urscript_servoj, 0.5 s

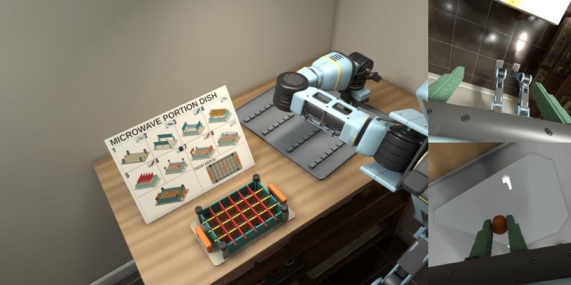R joints 147 74 71 114 -94 -81 0, -181 -561 24, -1 0 -100, 17 99 0, 23. L joints 155 46 -90 117 -57 101 -106, 387 193 247, 0 0 -100, 0 -100 0, 110. Torso joints 356. Base. Camera 736 -4 905, -35 -62 -70, -80 59 -13
servoj([2.5600, 1.2942, 1.2355, 1.9908, -1.6376, -1.4198, 0.0084]) # right
rq_move(202) # right
servoj([2.7119, 0.8110, -1.5667, 2.0391, -0.9897, 1.7648, -1.8541]) # left
rq_move(0) # left
set_torso([0.356])
set_base([0.000, 0.000, 0.0000])

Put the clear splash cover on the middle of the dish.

servoj([2.4652, 1.2792, 1.2119, 2.0011, -1.6662, -1.5336, 0.0124]) # right
rq_move(255) # right
servoj([2.7128, 0.8111, -1.5661, 2.0374, -0.9892, 1.7661, -1.8552]) # left
